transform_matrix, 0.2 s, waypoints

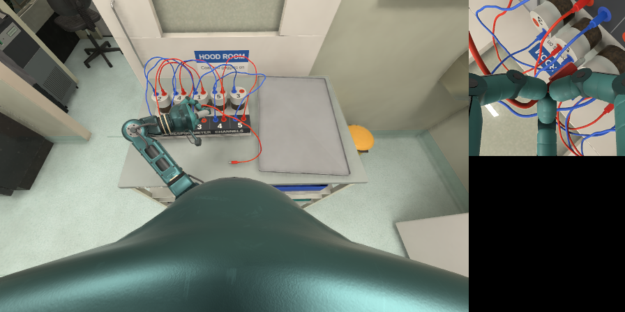R 544 116 1064, 76 -47 -45, 29 87 -40, 4, tips 0 -9 138, 10 6 134, -8 5 138. Base. Head 0 63. Camera 94 0 1563, 45 0 -89, 0 -100 0
matrix: -0.582 0.293 0.759 0.544 -0.173 0.867 -0.467 0.116 -0.795 -0.403 -0.454 1.064; gripper: 0.004; thumb: 0.000 -0.009 0.138; index: 0.010 0.006 0.134; middle: -0.008 0.005 0.138
base: 0.000 0.000 0.000
head: -0.001 1.099

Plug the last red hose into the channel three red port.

matrix: -0.592 0.270 0.759 0.581 -0.211 0.857 -0.470 0.128 -0.778 -0.438 -0.451 1.026; gripper: 0.000; thumb: 0.000 -0.003 0.134; middle: -0.001 0.001 0.133
head: 0.001 1.098
